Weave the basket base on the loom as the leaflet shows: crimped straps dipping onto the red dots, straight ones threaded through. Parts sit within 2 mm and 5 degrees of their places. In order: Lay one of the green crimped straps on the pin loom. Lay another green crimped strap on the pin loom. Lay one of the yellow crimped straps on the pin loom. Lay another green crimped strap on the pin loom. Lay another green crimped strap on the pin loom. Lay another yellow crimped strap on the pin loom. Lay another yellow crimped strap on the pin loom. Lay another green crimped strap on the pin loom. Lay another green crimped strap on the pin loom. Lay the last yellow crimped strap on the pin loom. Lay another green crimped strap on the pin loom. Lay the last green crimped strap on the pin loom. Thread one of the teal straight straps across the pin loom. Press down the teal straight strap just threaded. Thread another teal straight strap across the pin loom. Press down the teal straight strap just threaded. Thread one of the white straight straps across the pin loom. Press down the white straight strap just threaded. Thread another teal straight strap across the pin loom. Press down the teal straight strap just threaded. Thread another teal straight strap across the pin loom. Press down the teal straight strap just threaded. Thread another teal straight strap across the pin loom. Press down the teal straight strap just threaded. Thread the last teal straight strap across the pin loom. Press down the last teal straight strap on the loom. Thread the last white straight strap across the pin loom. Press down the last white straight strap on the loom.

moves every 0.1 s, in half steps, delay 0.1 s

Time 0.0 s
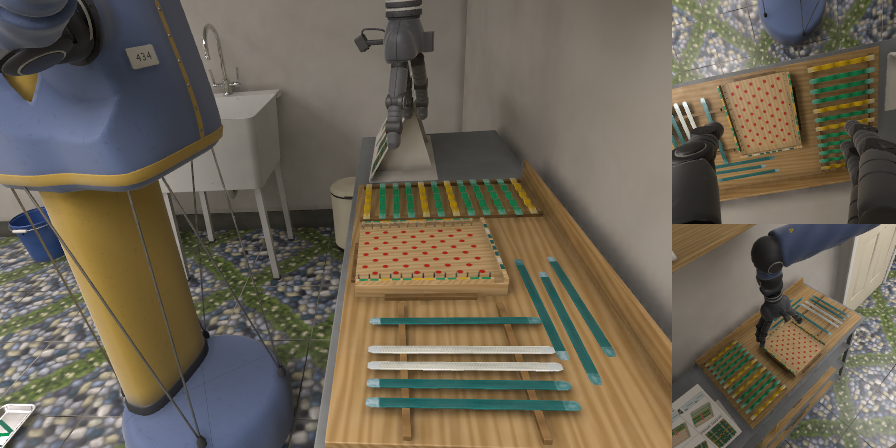C527 R528554457500600500534500594152t500408677i515590678m485590678e461445375

R499498503
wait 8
R499498504500498500500t500501500i500499500m500499500
R505504507500488500500t500509500i500491500m500491500e502486512
R512512511500472500500t500512500i500488500m500488500e504464528
R520518516500452500500t500511500i500489500m500489500e507458538
R524522519500438500500t500509499i500490499m500490499e515476537
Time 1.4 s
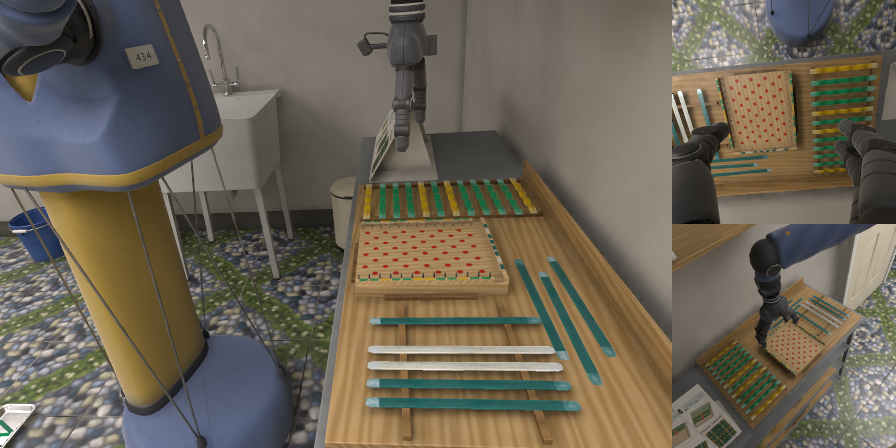C527 R530556458500600500521500598139t500418677i515580679m485580679e462441379

R526524519500432500500t500507500i500489500m500489500
R524522515499438498500t500506500i500489500m500489500
R519518512501454497500t500506500i500489500m500489500
R510512511500470500500t500507500i500489500m500489500
R505504509500486500500t500507500i500489500m500489500
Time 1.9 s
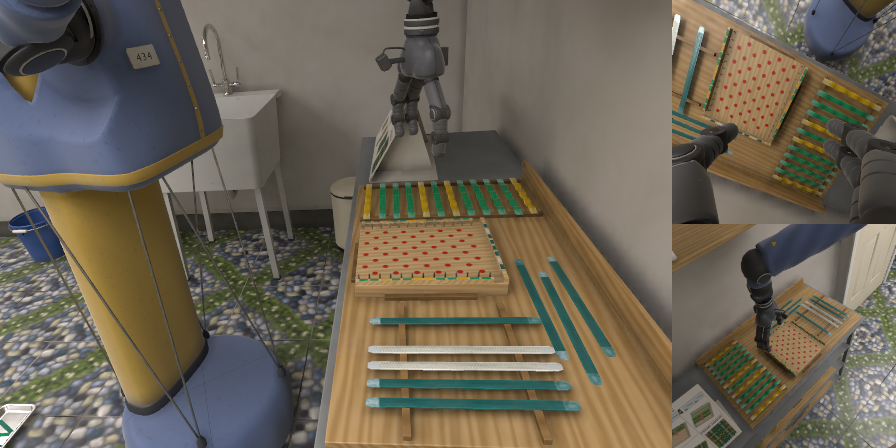C527 R536562462500600500470500595113t500429677i515564678m485564678e466438387

Rt500508500i500489500m500489500
Rt500508500i500489500m500489500
Rt500509500i500488497m500488497
Rt500509500i500488492m500488492
Rt500509499i500488486m500488486
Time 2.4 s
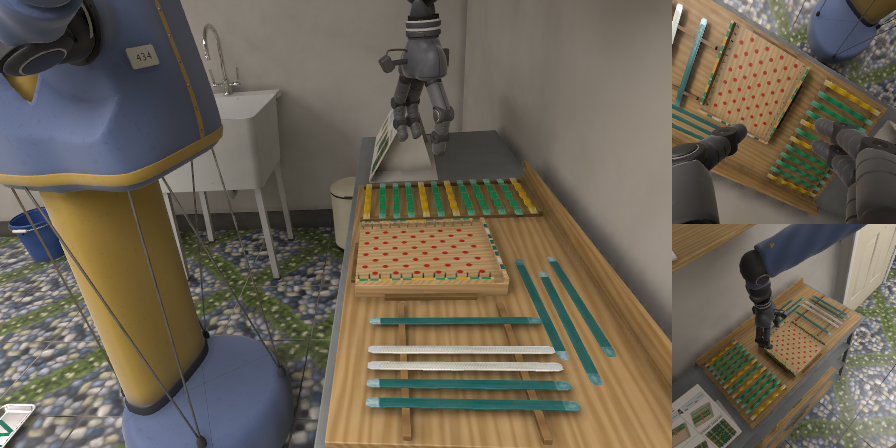C527 R536563462500600500466500594084t500441677i515547677m485547677e467438388

R498496505t500509500i500488485m500488485
Rt500511494i500490489m500490489
R498496505t500512489i500490495m500490495
Rt500512485i500491499m500491499
Rt500512487i500488500m500488500
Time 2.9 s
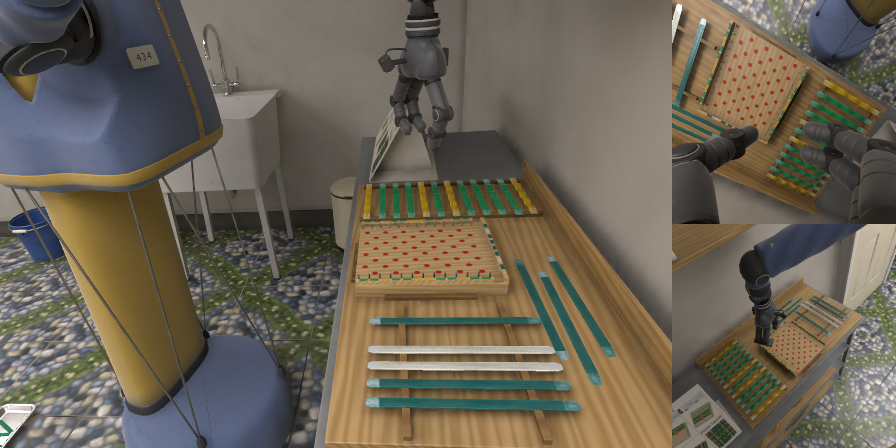C527 R536562463500600500466500594049t500458669i515529660m485529660e467438388

Rt500510492i500490500m500490500
Rt500507496i500494499m500494499
Rt500506499i500496499m500496499 B503498500
Rt500505500i500498500m500498500 B511493500
Rt500508500 B522487500
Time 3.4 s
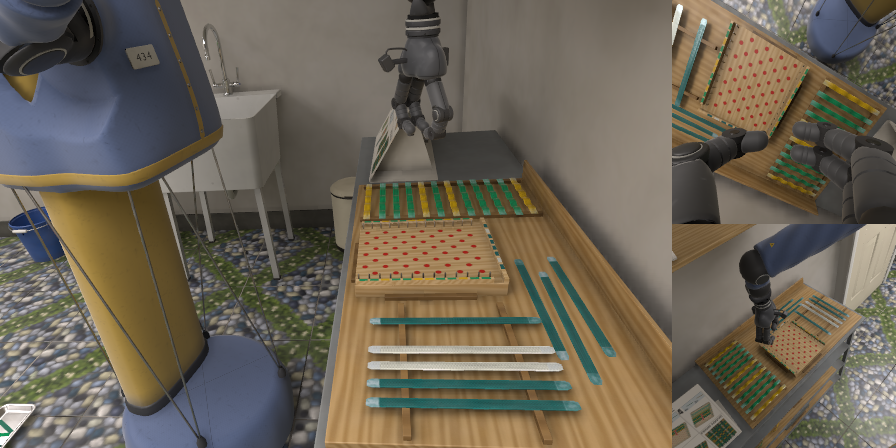C527 R537562462500600500466500594025t500471658i515518660m485518660e468438388

Rt500506500 B531482500
Rt500506500 B535479500
Rt500501500 B534480500
Rt500502499i500498499m500498499 B528483500
Rt500503500i500500499m500500499 B518489500
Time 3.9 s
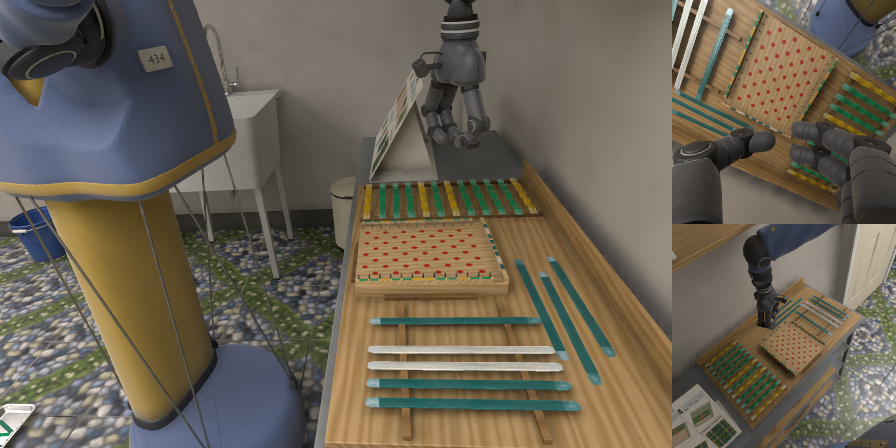C527 R550563447499600500467499594016t500478659i515517660m485517660e479439374

Rt500502499i500498499m500498499
Rt500502500i500501500m500501500
hold
hold
Rt500500501
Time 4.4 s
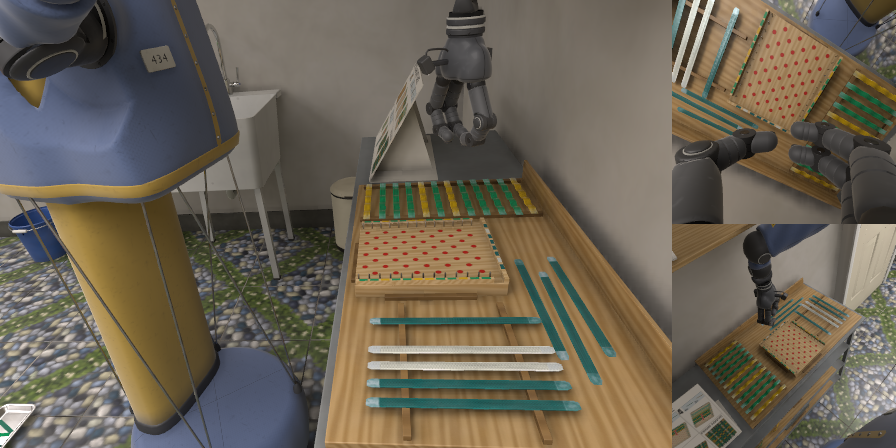C527 R551562445500600500466500594013t500481658i515517660m485517660e482438370

hold
hold
hold
hold
hold
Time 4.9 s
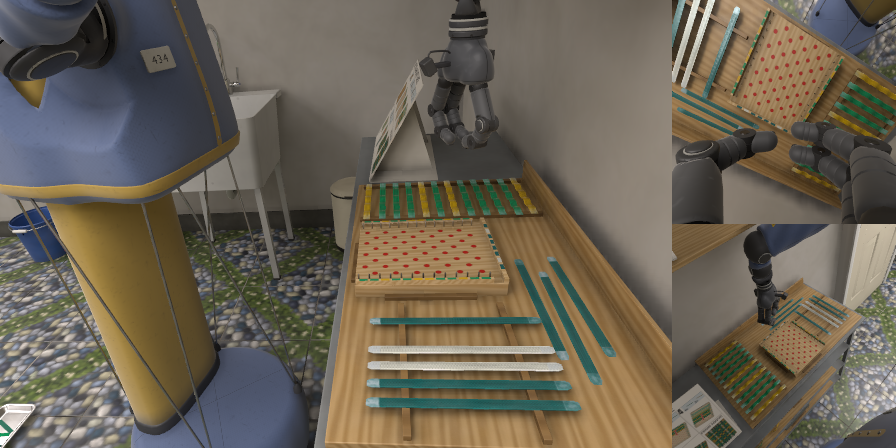C527 R551562445500600500466500594014t500481659i515517660m485517660e482438370

hold
hold
Re504502499
Re506500498
Re508498499
R497500503e510496499
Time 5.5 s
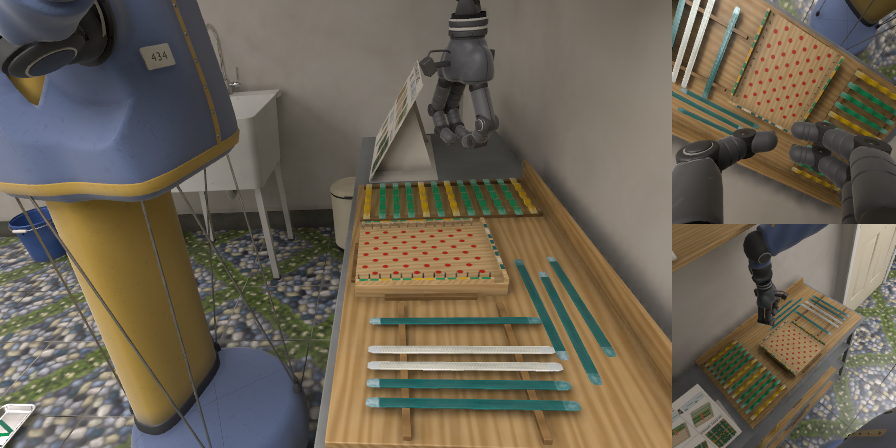C527 R551562445500600500466500594014t500481659i515517660m485517660e482438370

R499500503e512494498
R499500503e512492498
Re514492497
Re514488497
Re514486497
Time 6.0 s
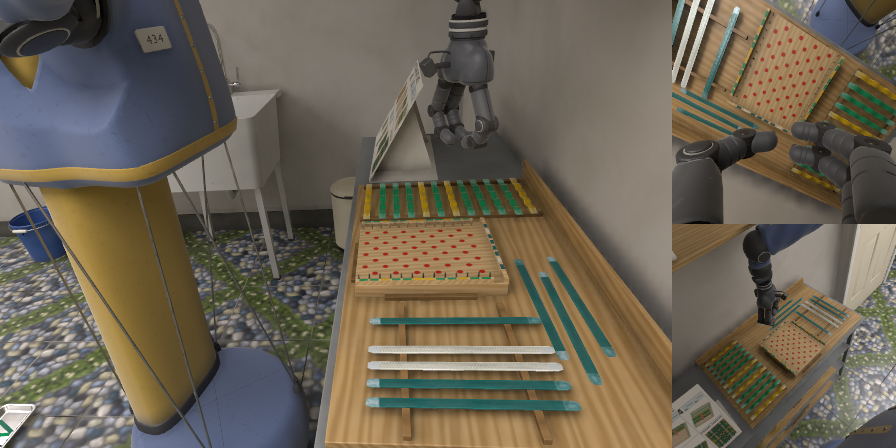C527 R551563445499600500466500594014t500481659i515517660m485517660e485435370

Re514488497
Re514488497
Re512488498
Re509488497
Re507488495
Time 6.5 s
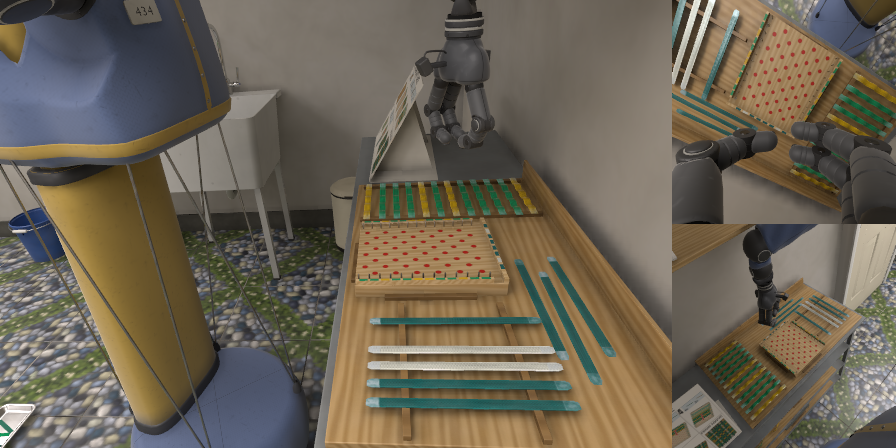C527 R550562445499600500466500594014t500481659i515517660m485517660e489430370

Re506488494
Re506486492
R514500497e506484494
R509504501500500500500e498498494
R511504500e491506493
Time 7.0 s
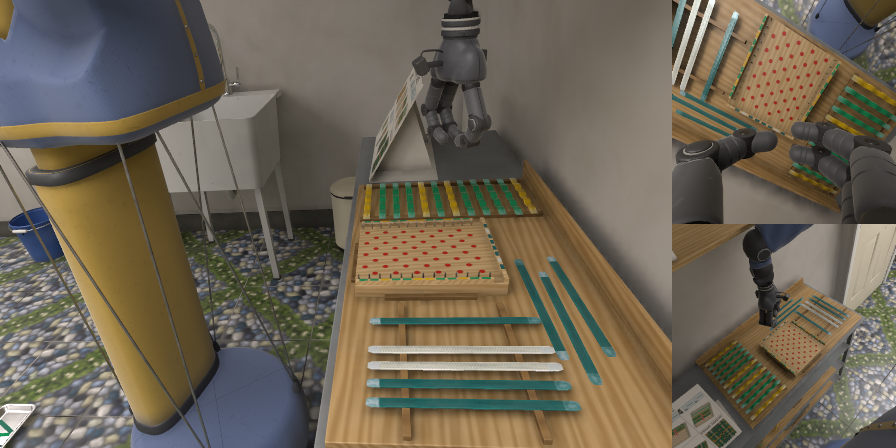C527 R548562446499600500466500594014t500481659i515517660m485517660e492427371

hold
hold
hold
R503500503500500500500
R497504503
R491506503
